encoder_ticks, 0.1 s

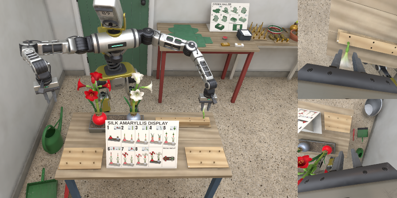R joints 132 71 -119 92 -77 100 15, 416 -424 417, 0 0 -100, 6 -100 0, 24. L joints 72 62 -98 59 97 -62 158, 473 509 124, 6 -2 -100, -30 -95 0, 32. Torso joints 466. Base. Camera 1397 -250 1254, -68 25 -68, 32 95 3
3549,2852,692,3095,1175,3188,2224,24,2873,2753,933,2717,3147,1338,3851,32,466,0,0,2048

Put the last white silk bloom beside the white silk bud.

3549,2852,692,3094,1175,3188,2224,24,2858,2741,935,2701,3151,1350,3845,32,466,0,0,2048
